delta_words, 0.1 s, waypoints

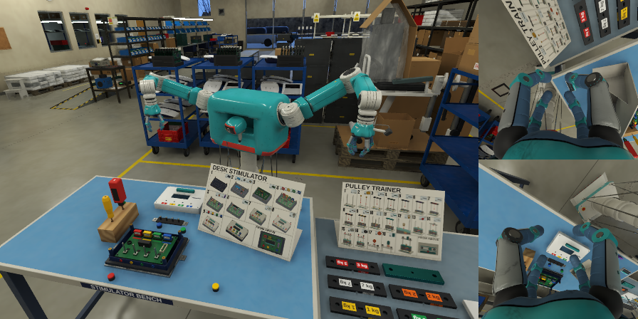R -459 477 1334, 1 100 1, 90 0 -43, 61, tips 0 -37 123, 37 0 123, 0 37 123, -37 0 123. L 478 475 976, -1 100 -1, 12 -1 -99, 32, tips 0 23 123, 23 0 123, 0 -23 123, -23 0 123. Base. Camera 800, -1 45 89, 100 2 0

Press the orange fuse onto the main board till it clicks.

R right 0 cw 1 close 1t500500500i501500500m500500500r499500500 L near 1 tipaway 0 open 1t500500500i500500500m500500500r500500500 B507496634
